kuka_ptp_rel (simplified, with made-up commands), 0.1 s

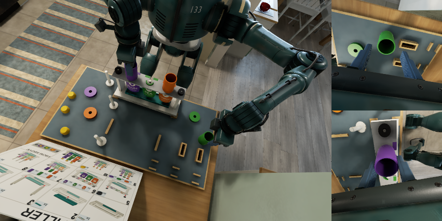R joints 145 25 -126 110 -44 71 142, 376 -95 966, -1 1 -100, -99 -15 1, 43. L joints 109 51 -106 93 101 -88 -51, 492 276 875, 0 0 -100, 100 -3 0, 62. Torso joints 251. Base. Camera 702 63 1416, -41 2 -91, -28 95 14

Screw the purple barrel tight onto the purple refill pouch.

R: GRIP(33.2)
